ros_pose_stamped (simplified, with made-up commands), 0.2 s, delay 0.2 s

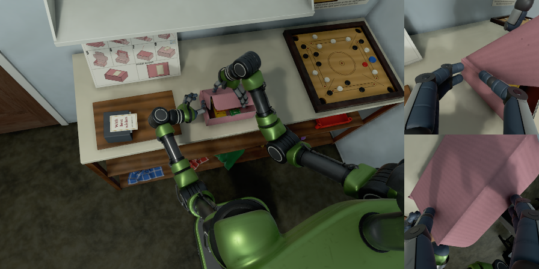R 603 22 942, -16 -16 -97, -70 -67 22, 126, tips 0 -75 145, 12 74 146, -12 74 147. L 659 135 849, 64 -66 -39, -71 -70 0, 26, tips 0 21 145, 12 -21 146, -12 -22 147. Base. Camera 110 354 1900, 34 -17 -93, -24 -97 9
right_pose: {position: {x: 0.6028, y: 0.0218, z: 0.9421}, orientation: {x: 0.914, y: -0.389, z: -0.043, w: 0.105}}
right_gripper: {position: 0.1261}
right_thumb: {thumb_x: 0.0000, thumb_y: -0.0750, thumb_z: 0.1454}
right_index: {index_x: 0.0115, index_y: 0.0742, index_z: 0.1465}
right_middle: {middle_x: -0.0115, middle_y: 0.0739, middle_z: 0.1467}
left_pose: {position: {x: 0.6592, y: 0.1355, z: 0.8493}, orientation: {x: 0.770, y: -0.321, z: 0.508, w: 0.214}}
left_gripper: {position: 0.0258}
left_thumb: {thumb_x: 0.0000, thumb_y: 0.0211, thumb_z: 0.1447}
left_index: {index_x: 0.0115, index_y: -0.0215, index_z: 0.1463}
left_middle: {middle_x: -0.0115, middle_y: -0.0221, middle_z: 0.1466}
base: {forward: 0.0000, left: 0.0000, turn_left: 0.000}

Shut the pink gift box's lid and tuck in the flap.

right_pose: {position: {x: 0.6024, y: 0.0166, z: 0.9317}, orientation: {x: 0.919, y: -0.392, z: -0.014, w: 0.040}}
right_gripper: {position: 0.0862}
right_thumb: {thumb_x: 0.0000, thumb_y: -0.0441, thumb_z: 0.1517}
right_index: {index_x: 0.0115, index_y: 0.0503, index_z: 0.1517}
right_middle: {middle_x: -0.0115, middle_y: 0.0501, middle_z: 0.1520}
left_pose: {position: {x: 0.6595, y: 0.1345, z: 0.8417}, orientation: {x: 0.774, y: -0.322, z: 0.503, w: 0.209}}
left_gripper: {position: 0.0284}
left_thumb: {thumb_x: 0.0000, thumb_y: 0.0245, thumb_z: 0.1468}
left_index: {index_x: 0.0115, index_y: -0.0216, index_z: 0.1461}
left_middle: {middle_x: -0.0115, middle_y: -0.0227, middle_z: 0.1466}
base: {forward: 0.0001, left: 0.0000, turn_left: 0.000}
